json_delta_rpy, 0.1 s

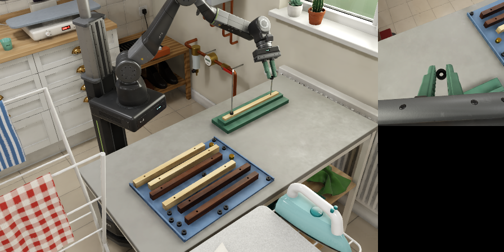R 656 278 263, 53 -41 -74, -61 -79 0, 16. Base. Camera 1261 -1156 1146, -48 64 -60, 82 57 -4

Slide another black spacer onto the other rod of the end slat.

{"arm": {"position": {"x": -8.0, "y": 20.3, "z": 8.7}, "rotation": {"roll": 0.2, "pitch": 0.1, "yaw": 3.0}, "grip": 0.00}}
